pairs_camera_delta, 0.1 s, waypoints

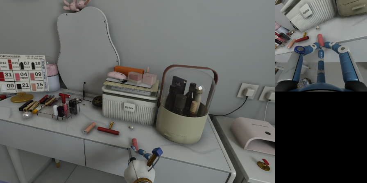R -7 224 517, -13 -18 98, 45 87 22, 17, tips 0 -14 147, 16 9 148, -15 8 148. Base. Camera 419, 9 -92 -39

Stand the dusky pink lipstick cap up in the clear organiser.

position x=+0 y=+0 z=-1 grip=-16 thumb thumb_x=+0 thumb_y=+4 thumb_z=-3 index index_x=-8 index_y=-5 index_z=-4 middle middle_x=+8 middle_y=-4 middle_z=-4 | base forward=+0 left=+0 turn_left=+0.0
